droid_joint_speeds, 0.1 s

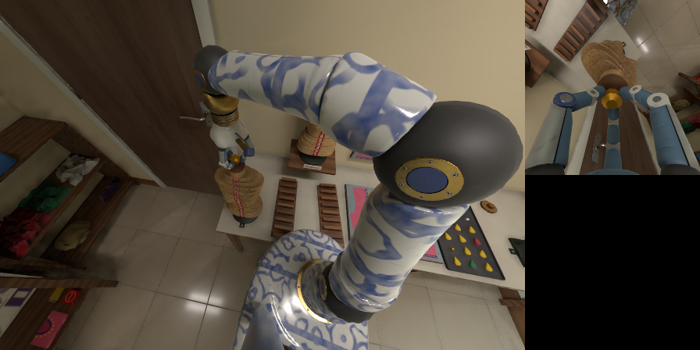R joints -15 15 53 93 -12 78 -46, 279 358 416, 0 0 -100, -44 90 0, 25, tips 0 -21 147, 17 10 146, -17 11 147. Torso joints 579. Base. Camera 6 175 829, 50 18 -85, 33 -94 0

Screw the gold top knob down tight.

[-0.27, -0.07, -0.36, 0.00, 0.11, -0.02, 1.91, 0.93, 0.000, 0.000, 0.000, 0.000, 0.000, 0.000, 0.000, 0.000, 0.000, 0.000, 0.000, 0.000, 0.00]
